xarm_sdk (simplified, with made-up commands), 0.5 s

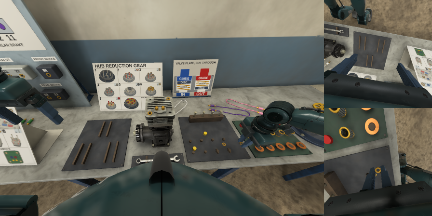R 342 -373 855, 0 1 -100, -100 -6 0, 16. L 301 356 1079, 0 0 -100, 0 100 0, 110. Base. Head 0 46. Camera 110 0 1322, 70 0 -72, 0 -100 0
right.set_servo_cartesian([341.9, -373.2, 854.6, -179.9, 0.5, -86.5])
right.set_gripper_position(124)
left.set_servo_cartesian([300.6, 356.4, 1079.4, -179.9, -0.1, -180.0])
left.set_gripper_position(847)
base.move(0.0, 0.0, 0.0)
head.move(-0.1, 45.8)

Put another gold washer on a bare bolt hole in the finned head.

right.set_servo_cartesian([351.0, -285.5, 940.6, -180.1, 0.5, -86.5])
right.set_gripper_position(98)
left.set_servo_cartesian([300.7, 356.4, 1079.3, -179.9, -0.1, -180.0])
base.move(0.0, -0.1, 0.0)
head.move(-0.2, 45.7)
